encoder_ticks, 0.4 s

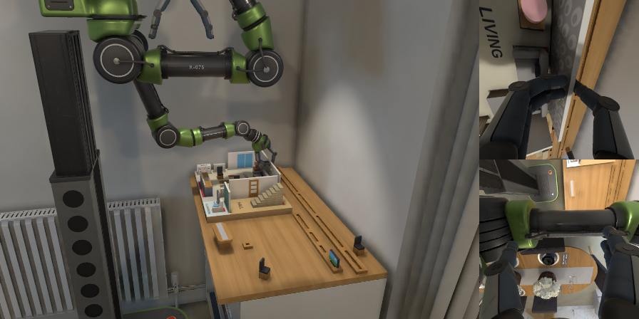R joints 5 80 131 3 109 -3, 244 -238 1591, 0 0 -100, 100 0 0, 126, tips 0 -75 146, 12 74 147, -12 74 147. L joints 11 11 83 16 -37 162, 667 307 963, 32 -1 -95, 95 0 32, 2, tips 0 22 146, 12 3 134, -12 3 135. Torso joints 786. Base. Camera 168 -1235 1636, 21 90 -37, 97 -22 1
2100,2963,3539,2083,3284,2019,126,0,-75,146,12,74,147,-12,74,147,2173,2173,2991,2231,1632,3886,2,0,22,146,12,3,134,-12,3,135,786,0,0,2048

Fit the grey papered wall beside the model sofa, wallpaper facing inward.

2100,2962,3538,2083,3285,2020,126,0,-75,146,12,74,147,-12,74,147,2181,2168,2983,2263,1653,3861,0,0,9,142,12,8,132,-12,9,132,786,0,0,2048
